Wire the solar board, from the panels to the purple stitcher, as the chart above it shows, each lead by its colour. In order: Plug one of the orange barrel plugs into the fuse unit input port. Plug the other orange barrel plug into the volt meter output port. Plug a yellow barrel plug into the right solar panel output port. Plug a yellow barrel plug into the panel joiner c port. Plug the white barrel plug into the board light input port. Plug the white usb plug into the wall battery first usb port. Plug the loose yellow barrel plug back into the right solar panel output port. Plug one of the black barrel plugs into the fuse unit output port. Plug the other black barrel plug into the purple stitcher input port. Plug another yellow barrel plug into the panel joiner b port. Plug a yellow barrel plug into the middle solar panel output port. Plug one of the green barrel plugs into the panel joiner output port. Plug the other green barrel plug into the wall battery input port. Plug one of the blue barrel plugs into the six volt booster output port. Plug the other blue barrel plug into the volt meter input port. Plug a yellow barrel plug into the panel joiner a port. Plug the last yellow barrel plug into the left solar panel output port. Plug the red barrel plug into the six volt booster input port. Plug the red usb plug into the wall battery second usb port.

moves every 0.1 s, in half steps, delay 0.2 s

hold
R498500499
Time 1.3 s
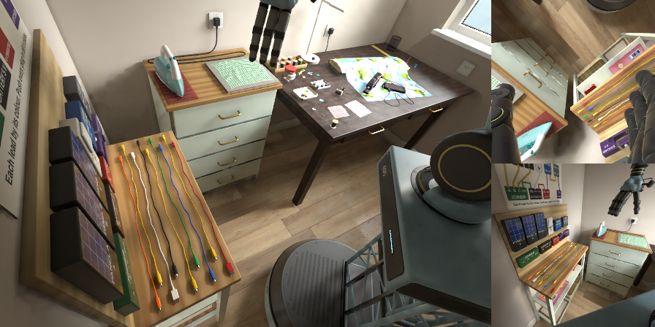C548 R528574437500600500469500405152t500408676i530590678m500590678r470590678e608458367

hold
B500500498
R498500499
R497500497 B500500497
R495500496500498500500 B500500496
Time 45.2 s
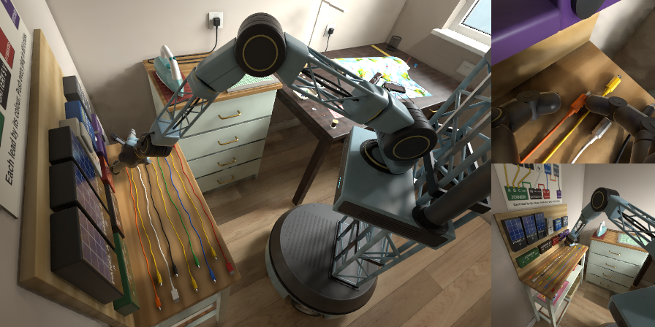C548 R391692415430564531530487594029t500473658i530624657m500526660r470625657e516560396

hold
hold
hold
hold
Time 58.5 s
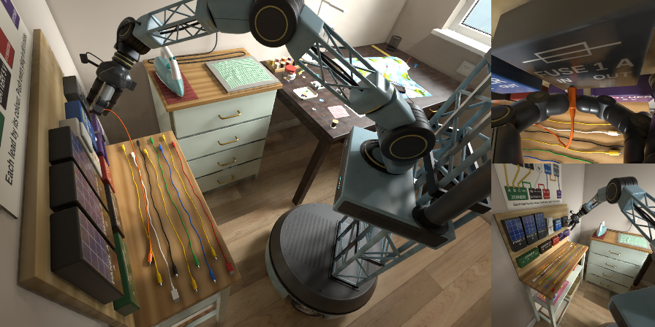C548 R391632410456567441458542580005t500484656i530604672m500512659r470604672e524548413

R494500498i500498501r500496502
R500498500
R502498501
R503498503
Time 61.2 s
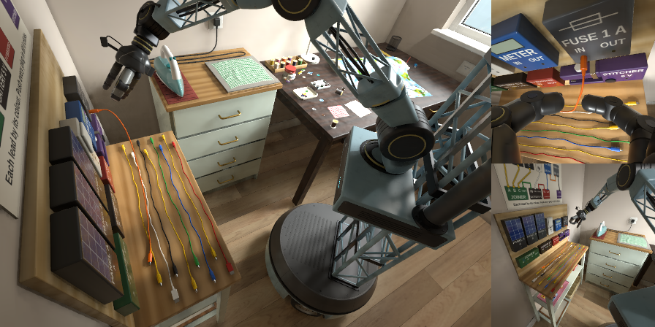C548 R407622418455567441458543580021t500477658i530624658m500521660r470623658e536531414

R571514501493510486500
R575520496493512481500
R570526484491514477500
R560530470490516472500
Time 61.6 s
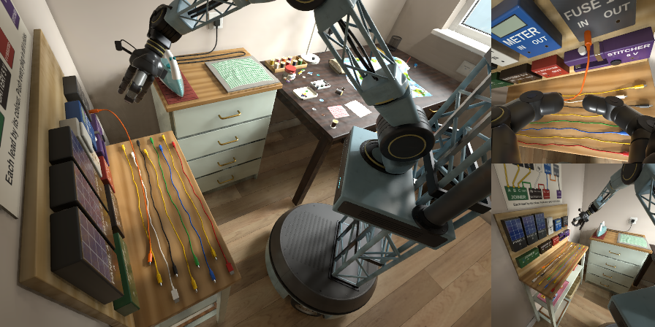C548 R418624419457568441465548581022t500476657i530623658m500522660r470623659e541525414

R550532461490518472500
R545532454491520471500
R542534452489520470500
R539534452489520470500
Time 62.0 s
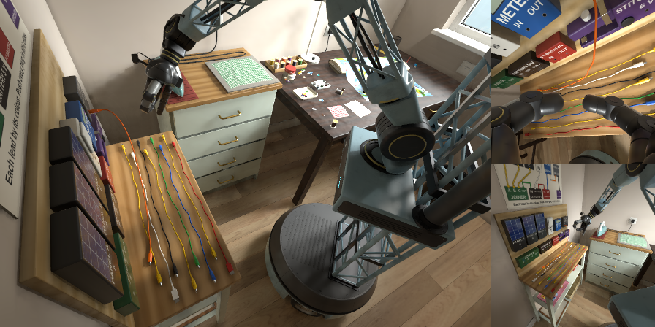C548 R433631412462571441489560579022t500476657i530623658m500522660r470623659e546519408

R541534453491520471500
R542534452492522469500
R542534452492522469500
R541534453491520471500
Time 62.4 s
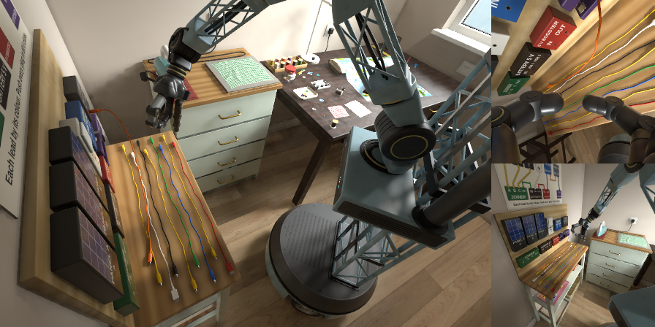C548 R442639402468574441515566574022t500476657i530623658m500522660r470623659e547517402

R541532453492520472500
R541532453494522471500
R541532450494522471500
R541534453494522471500
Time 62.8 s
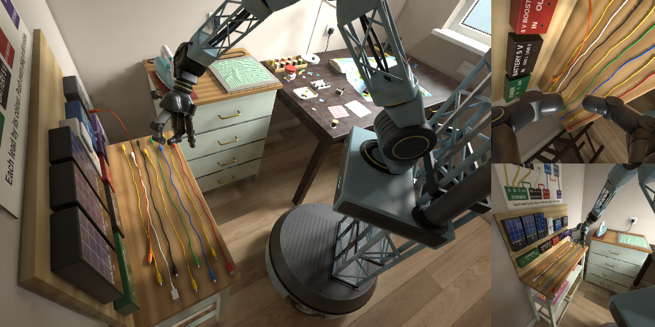C548 R451646391475576441541564565022t500476658i530623658m500522660r470623659e547516396

R541534453495522469500
R541534450497522470500
R538536451497522470500
R538534451497522470500
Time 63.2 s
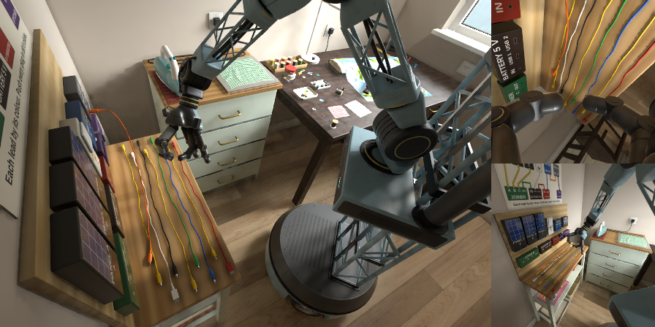C548 R460654381481578441565555552022t500476658i530623658m500522660r470623659e547516389

R535534451498522472500
R536534449498524472500
R533534450498524472500
R533534450498522472500
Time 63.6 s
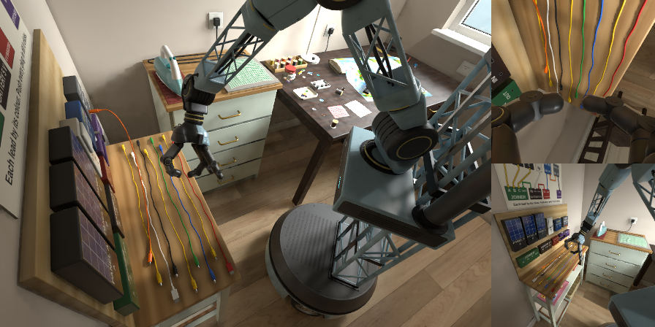C548 R467661371487580441582542540022t500476658i530623658m500522660r470623659e546517384

R532534448498522472500
R530534447499524470500
R525534444501524472500
R514534441500522473500
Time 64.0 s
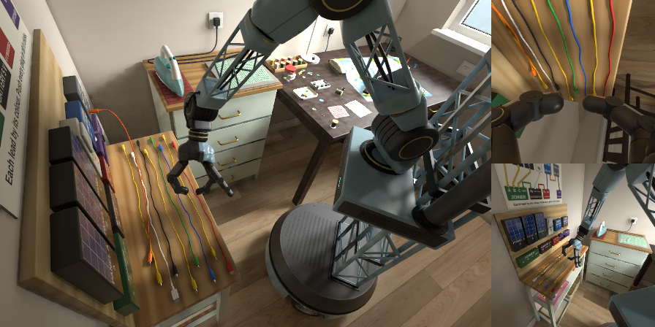C548 R475669359495581442596521521022t500476658i530623658m500522660r470623659e543520375

R496534435501520474500
R476532434501518477500
R457528433502516483500
R440524437501512487500
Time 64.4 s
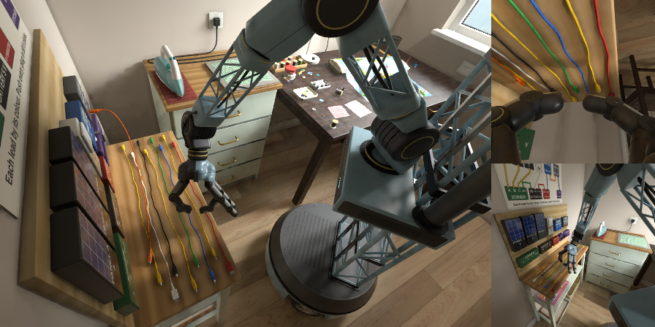C548 R477676347500582442600504506022t500476658i530623658m500522660r470623659e540524369

R430518444e470550461
R424516453498504499500
R431510461500502500500
R441508470
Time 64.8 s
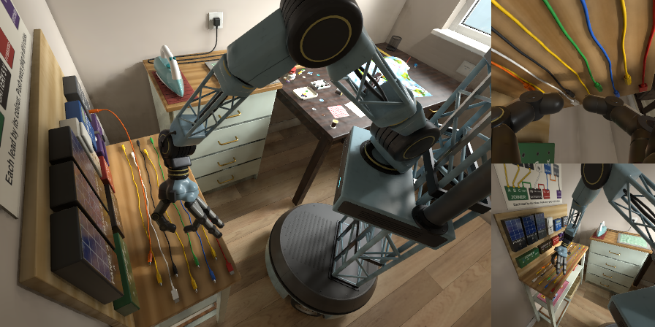C548 R465681334504582443600493497022t500476658i530623658m500522660r470623659e534534360

R460504479
R475502486
R488500495
hold
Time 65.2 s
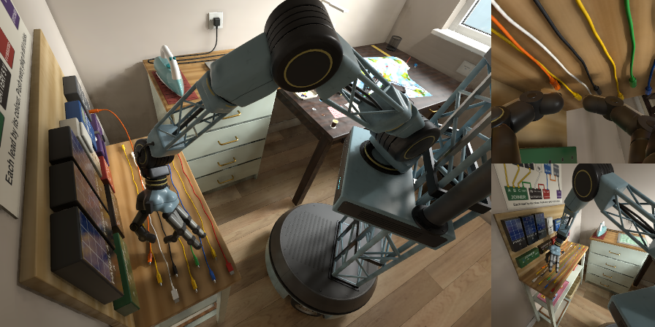C548 R452683326505582443600492496022t500476658i530623658m500522660r470623659e529544355

hold
hold
hold
R495504496500502500500t500501500m500499500r500502498
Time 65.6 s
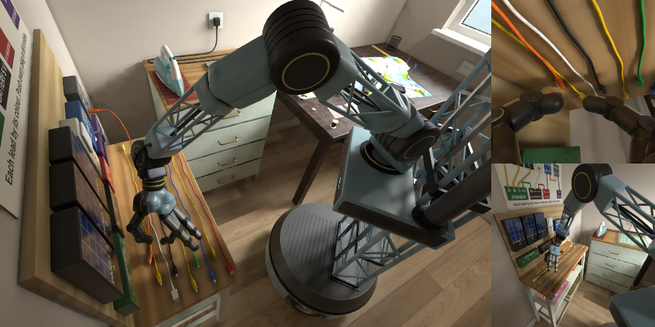C548 R451683326504582443600493496022t500476658i530623658m500522660r470623659e529544356

R488510489500504500500t500503499i500499500m500496498r500500499
R480518480500508500500t500501500i500501499m500499500r500502498
R476524476500510500500t500502500i500501499m500497499r500502498e487520502
R477526477499510502500t500500501m500501501r500503497e488520505
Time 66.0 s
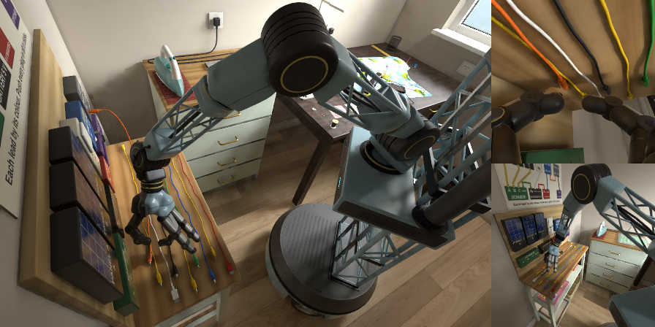C548 R449685324503582442600493494019t500477657i530621660m500520659r470621661e528545355

R481524486499508502500i500505496r500505496e490518499
R488522489500506500500m500501501e491516498
R495520496i500503497
R499514502
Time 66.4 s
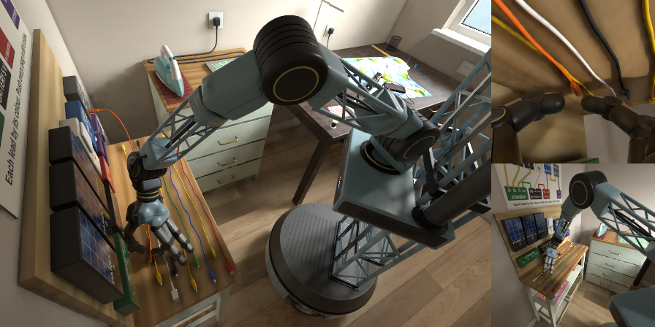C548 R444690320499582442599493488019t500478658i530623659m500520660r470621661e526550355

R500508503
hold
R500502500
hold
